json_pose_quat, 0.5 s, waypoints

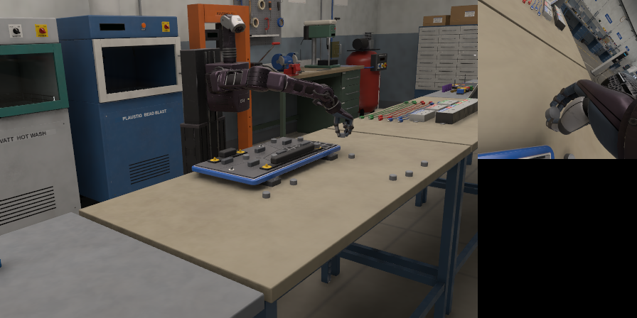R 611 -96 73, 0 0 -100, 69 72 0, 18, tips 12 23 105, 21 54 105, 5 54 105, -8 34 53, -17 33 47. Base. Camera 1048 -1898 468, -44 86 -26, 89 45 -3
{"arm": {"position": [0.611, -0.096, 0.073], "rotation": [0.002, 0.374, 0.927, 0.001], "gripper": 0.018, "thumb": [0.012, 0.023, 0.105], "index": [0.021, 0.054, 0.105], "middle": [0.005, 0.054, 0.105], "ring": [-0.008, 0.034, 0.053], "little": [-0.017, 0.033, 0.047]}, "base": [0.000, 0.000, 0.000]}

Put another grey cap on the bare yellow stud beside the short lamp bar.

{"arm": {"position": [0.523, -0.156, 0.102], "rotation": [0.000, 0.374, 0.928, 0.001], "gripper": 0.003, "thumb": [0.014, 0.028, 0.104], "index": [0.020, 0.051, 0.105], "middle": [0.005, 0.052, 0.104], "ring": [-0.009, 0.035, 0.052]}}
